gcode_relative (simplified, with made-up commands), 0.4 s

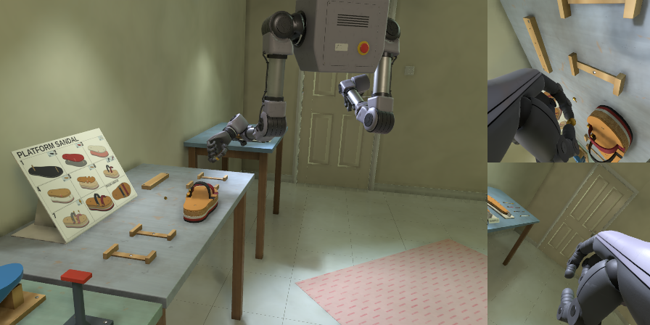R 379 -319 314, 38 -16 -91, 83 -37 41, 5, tips 16 32 108, 22 61 109, 5 44 74, -11 40 66, -27 38 59. L 209 405 129, -89 29 -36, -43 -78 44, 0, tips 15 -34 108, 22 -55 110, 5 -44 67, -12 -42 60, -27 -38 55. Base. Camera -1275 765 526, 92 -30 -26, -30 -95 3

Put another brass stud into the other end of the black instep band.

T1 G91 G1 X0.0 Y0.0 Z0.0 A0.0 B0.0 C0.0 S5.5
T2 G91 G1 X-28.5 Y8.4 Z12.8 A-7.7 B10.4 C-10.6 S0.5
